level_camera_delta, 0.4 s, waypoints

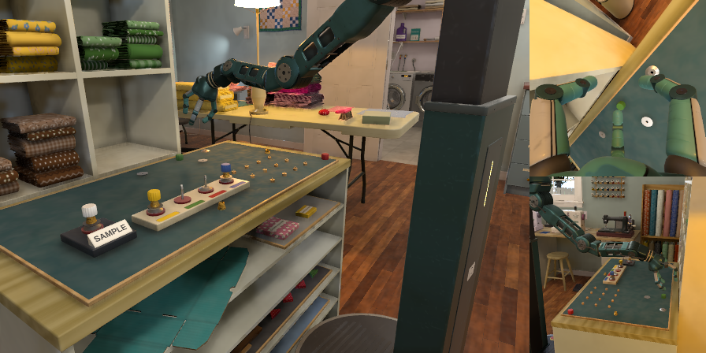R -262 220 1352, -45 87 19, 76 49 -43, 70, tips 0 -43 151, 38 22 152, -37 22 152. Base. Camera 1145, 0 32 95, 100 1 0

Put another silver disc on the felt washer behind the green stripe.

R499545502501501500499t500500500i500500500m500500500 B500500500
